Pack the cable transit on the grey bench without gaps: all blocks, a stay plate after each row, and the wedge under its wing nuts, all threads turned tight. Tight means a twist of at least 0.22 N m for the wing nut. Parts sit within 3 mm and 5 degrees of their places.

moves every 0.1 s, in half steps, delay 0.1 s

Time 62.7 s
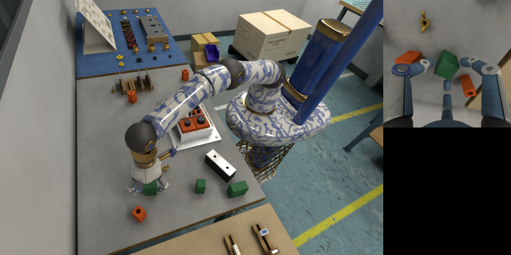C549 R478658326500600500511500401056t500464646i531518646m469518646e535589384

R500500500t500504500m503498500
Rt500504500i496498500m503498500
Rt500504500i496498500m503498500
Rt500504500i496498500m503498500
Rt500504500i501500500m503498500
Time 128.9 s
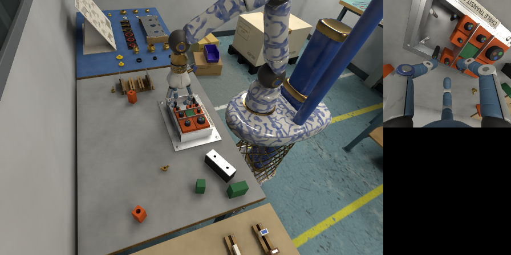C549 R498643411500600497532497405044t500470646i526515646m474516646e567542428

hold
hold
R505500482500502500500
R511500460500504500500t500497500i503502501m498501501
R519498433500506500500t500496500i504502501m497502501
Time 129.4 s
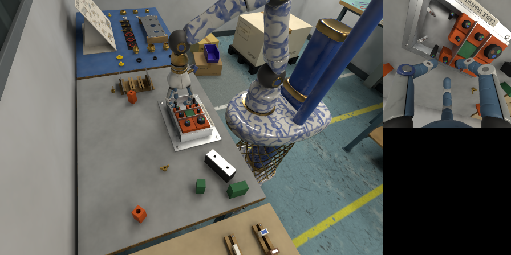C549 R498643409500600497531497405044t500470647i526515646m473516646e567542428

R524498415500506500500t500496500i504502500
R528500404501508498500m498501500
R528500399501508498500
R529500397500508500500
R531500398500508500500
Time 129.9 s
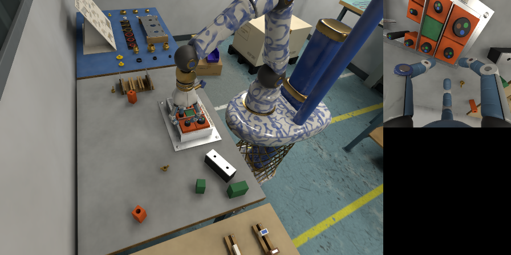C549 R505643385500600499525499403052t500466647i530517647m470517647e567543422

R531500398500508500500
R528500399500508500500
R529500397498508499500
R531500398498510499500
R531500398499510502500
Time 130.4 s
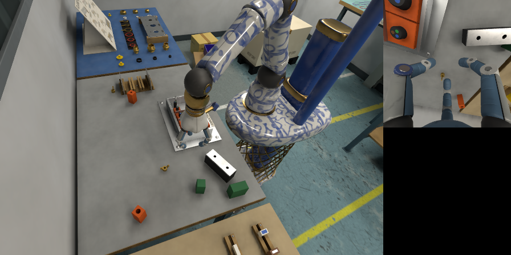C549 R513642358501600500517499401053t500466647i530517646m470517647e565546411

R530502400499508502500e497524443
R528506399498508499500
R529510402498508499500
R522522423500506500500
R517532445499506502500
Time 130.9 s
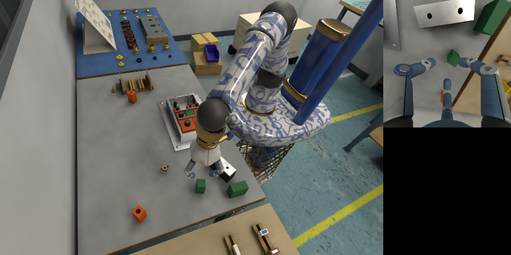C549 R521644332500600500509500400053t500466647i530517646m470517647e563553396

R507530472
R502522492
R500514500
R500508500
hold
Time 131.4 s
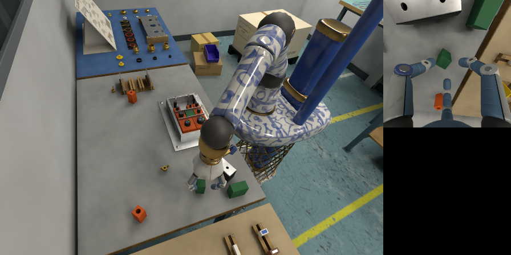C549 R522650326500600500507500400053t500466647i530517646m470517647e561558390

hold
R499500502
hold
R499502502
R497508505501508498500
R494516510501514498500
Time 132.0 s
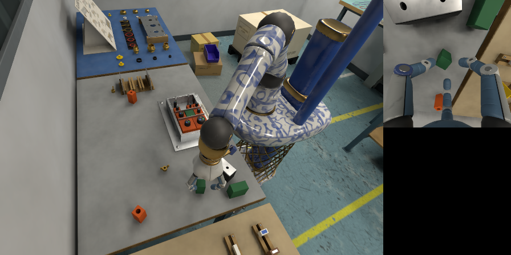C549 R522651326500600500507500400053t500466647i530517646m470517647e561558390

R492526510500512500500
R495530504t500503500i498499500m503498500
R499526502t500505500i496498500m505497500
R500518500t500505500
R502508501t500505500i496498500m505497500
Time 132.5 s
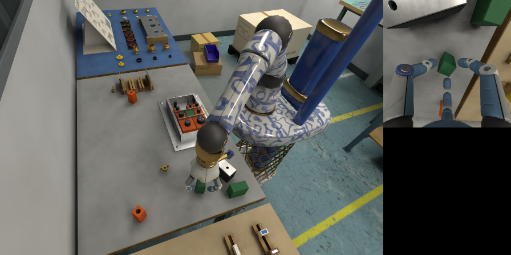C549 R521658328500600500499500400047t500469647i528516646m473516647e560559389

Rt500505500i496498500m505497500
R500500500t500505500i496498500m505497500
Rt500505500i496498500m505497500
Rt500505500i496498500m505497500
Rt500505500i496498500m505497500
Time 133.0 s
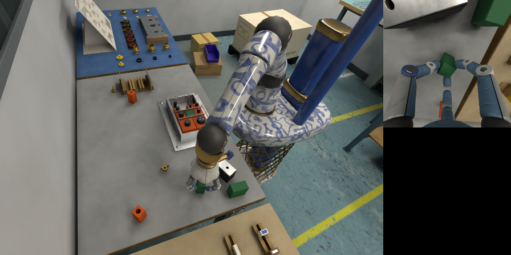C549 R521658328500600500499500400033t500476647i523513647m479512647e560560389

Rt500502499i498499499m503498499
Rt500504497i493496497m507496496
Rt500506497i491495496m509495495
hold
R500496500
R500482500m508497497
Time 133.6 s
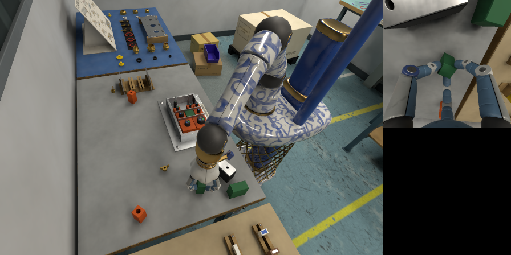C549 R521659328500600500499500400029t500479646i522512646m481510646e559560389

R500462500500502500500
R499438502500504500500
R500418504500508500500
R497410519500518500500
R493414537500530500500
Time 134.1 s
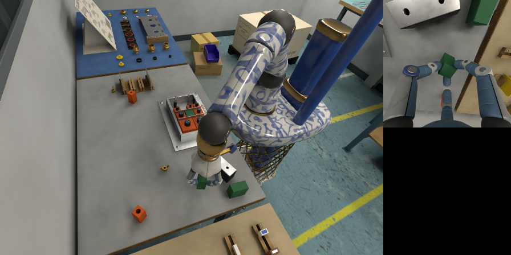C549 R521646328500600500496500400029t500479646i522512646m481511646e562556392

R487434561498536499500
R484458583499538497500
R481478597501538498500
R480492599501536498500
R479498600500536500500
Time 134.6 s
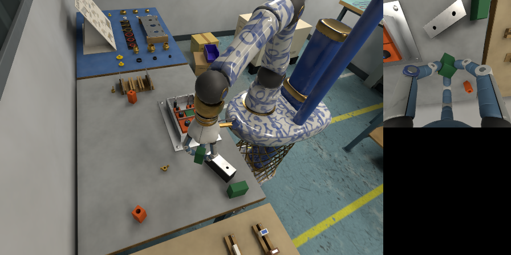C549 R518632343500600498469499405029t500479646i522512646m481511646e568547405

R479498600500536500500
R480498599501536498500i491497497
R480500599501536498500
R480500599501538498500
R481498599501538498500
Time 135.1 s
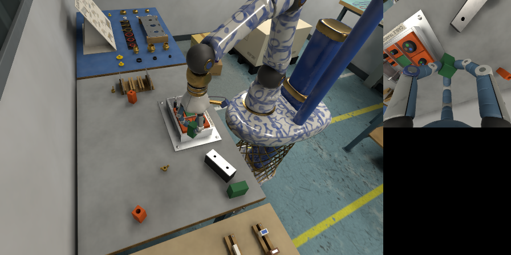C549 R512632372500600497436498423029t500479646i522512646m481511646e573541418

R481498599500536500500
R479498600500536500500t500504498m509497496
R480498599501536498500
R481500597501536498500
R484504587501532498500
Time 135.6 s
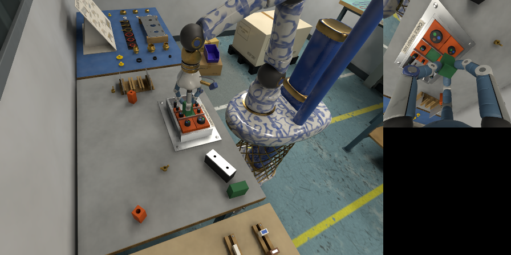C549 R507631398501600496414499449029t500479646i521512646m481511646e577539426

R486508570501526498500
R490512543502516501500
R497514519502508501500
R500512504t500503499i490497496
R499508502
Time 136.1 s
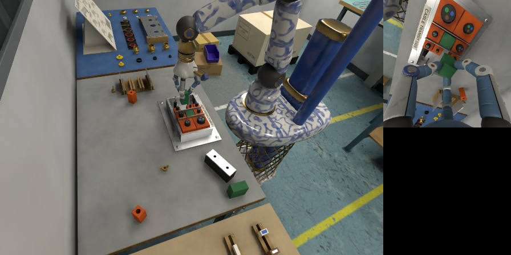C549 R504634414500600496405499468029t500480646i521512646m481511646e576539429

R500504500
hold
hold
hold
R502502501498500499500
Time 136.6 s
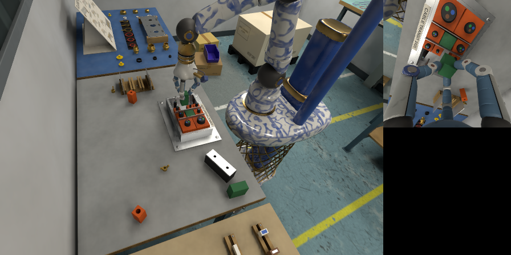C549 R504635414500600497405499468029t500479646i521512646m481511646e576539428

R503506502
R501514503498500499500
R500518500
R500518500
R502516501
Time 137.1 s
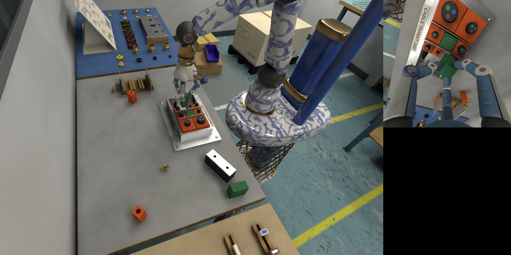C549 R504638414501600495405500468029t500479646i521512646m481511646e575540428

R500516500
R500518500
R500520500
R501520498
R501524498
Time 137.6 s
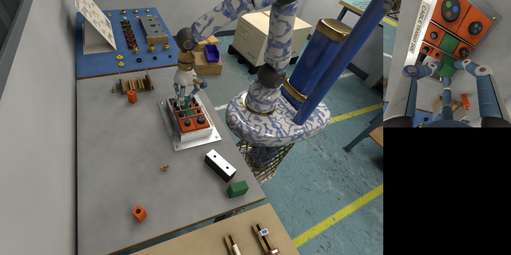C549 R504643414501600495405500468029t500479646i521512646m481511646e573540427

R501526498
R500518500t500503499m510498496
R500508500
hold
Rm509498497
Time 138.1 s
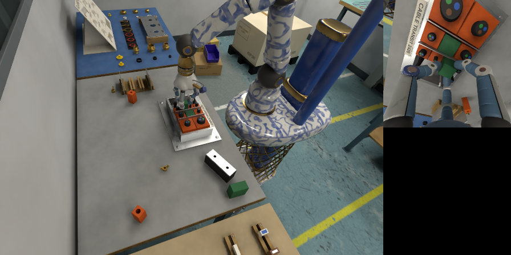C549 R504648414501600495405500468029t500479646i521512646m481511646e570541426

Ri491497497
hold
Rt500502499i493498497m507499497
Rt500501500i498499499m503499499
R502498501t500499500i501500500m499500500
Rt500498500i501501500m499501500
R500498500t500498500i501501500m498501500
R498496499t500497500i502502500m498501500
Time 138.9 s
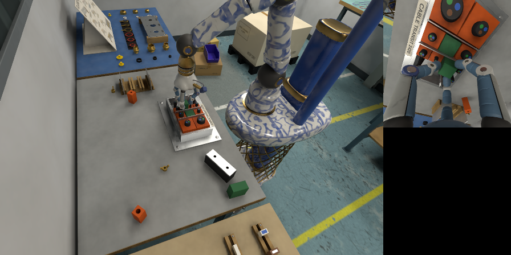C549 R505648414501600495405500468032t500478646i523513646m479511647e570541426

R500494500t500494500i504503500m495503500
R500490500t500494500i503502500m495503500
R500484500
R500478500
R500476500t500499500
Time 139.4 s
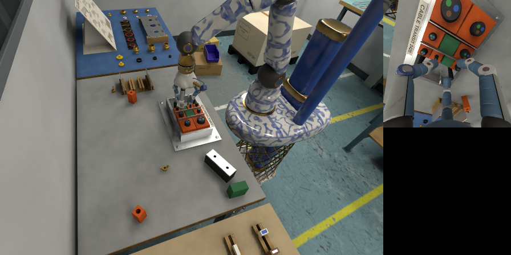C549 R504645414501600495405500468043t500471646i526515646m474514647e571541427

R500486500
R500496500
hold
hold
R487500516
R473500533t500502500i498499500m502499500
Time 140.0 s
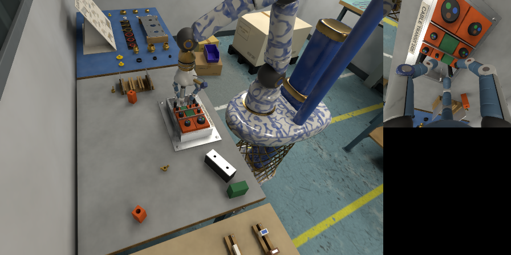C549 R504643414501600495405500468044t500470646i526515646m474515647e573540427

R458500552t500507500i494496500m504498500
R447500567502500501500t500509500i491495500
R439500578t500504500i496498500m504498500e448518494
R434500582503500502500t500504500i496498500m504498500
R435500581i498498500m504498500
